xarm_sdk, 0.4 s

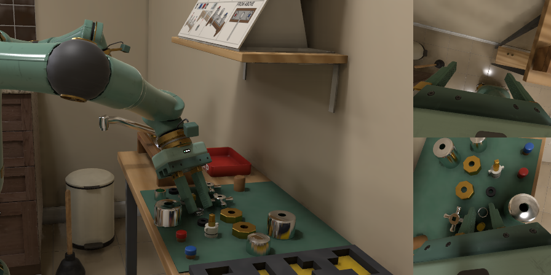R 557 -360 20, 26 -51 -82, -90 -44 -1, 30. L 473 308 120, 34 0 -94, 0 -100 0, 110. Base. Camera 298 -1183 385, 30 92 -25, 95 -30 4
right.set_servo_cartesian([556.6, -359.8, 19.8, -179.6, -35.0, -64.2])
right.set_gripper_position(232)
left.set_servo_cartesian([473.0, 308.4, 119.8, 179.8, -20.0, -0.2])
left.set_gripper_position(850)
base.move(0.0, 0.0, 0.0)

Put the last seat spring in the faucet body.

right.set_servo_cartesian([556.8, -359.1, 19.7, -179.6, -35.0, -64.2])
right.set_gripper_position(0)
left.set_servo_cartesian([473.3, 308.4, 119.7, 179.9, -20.0, -0.2])
base.move(0.0, 0.2, 0.0)
